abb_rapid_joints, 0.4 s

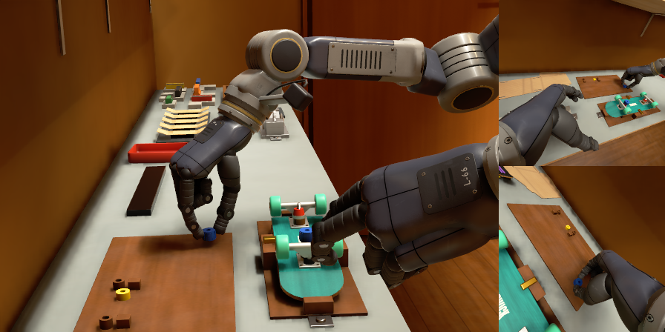R joints 35 53 -66 71 53 -60 -9, 612 -145 25, 0 0 -100, 84 55 0, 5, tips 16 33 124, 16 61 125, 7 44 64, -10 42 58, -21 41 52. L joints -96 4 121 126 43 -90 11, 407 152 121, 10 -70 -70, -99 -14 0, 91, tips 15 6 124, 24 -100 125, 6 -101 125, -10 -40 66, -21 -39 59. Torso joints 558. Base. Camera 459 704 331, 11 -96 -26, -99 -11 -3
T_ROB_R: MoveAbsJ [35.2,53.4,-66.4,71.2,53.1,-59.8,-8.8], vmax, fine, tool0;
T_ROB_R: g_MoveTo 5.1;
T_ROB_R: Set_thumb [15.8,32.7,123.8];
T_ROB_R: Set_index [15.9,61.5,125.3];
T_ROB_R: Set_middle [6.8,44.2,64.5];
T_ROB_R: Set_ring [-9.8,42.4,57.9];
T_ROB_R: Set_little [-21.3,41.2,52.4];
T_ROB_L: MoveAbsJ [-95.8,4.4,121.3,125.8,43.2,-90.0,11.1], vmax, fine, tool0;
T_ROB_L: g_MoveTo 91.2;
T_ROB_L: Set_thumb [15.2,6.2,124.0];
T_ROB_L: Set_index [24.1,-99.5,125.3];
T_ROB_L: Set_middle [5.9,-100.5,125.3];
T_ROB_L: Set_ring [-9.9,-40.3,66.1];
T_ROB_L: Set_little [-21.1,-39.3,59.4];
Set_torso [558.4];
Set_base [0.0,0.0,0.0];

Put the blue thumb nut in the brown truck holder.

T_ROB_R: MoveAbsJ [35.1,52.5,-66.6,70.4,52.7,-58.7,-9.5], vmax, fine, tool0;
T_ROB_R: g_MoveTo 0.0;
T_ROB_R: Set_thumb [16.3,37.5,122.5];
T_ROB_R: Set_index [16.6,56.0,123.9];
T_ROB_R: Set_middle [6.7,44.2,64.7];
T_ROB_R: Set_ring [-9.9,42.3,57.1];
T_ROB_R: Set_little [-21.8,41.0,51.8];
T_ROB_L: g_MoveTo 91.4;
T_ROB_L: Set_thumb [15.0,7.3,124.0];
T_ROB_L: Set_middle [5.9,-100.3,125.3];
T_ROB_L: Set_ring [-9.9,-40.3,66.5];
T_ROB_L: Set_little [-21.2,-39.0,59.8];
